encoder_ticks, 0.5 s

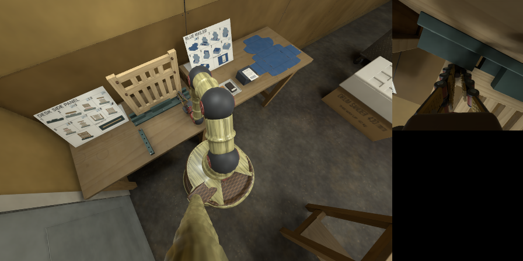R joints 25 43 59 83 -19 -94 150, 644 -183 76, 99 -10 -1, 9 88 -47, 11. Torso joints 188. Base. Camera 21 152 956, 30 -25 -92, -63 -77 0
2328,2534,2723,2988,1836,980,3759,11,188,0,0,2048

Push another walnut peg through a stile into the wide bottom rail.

2329,2532,2723,2988,1834,983,3759,26,188,0,0,2048
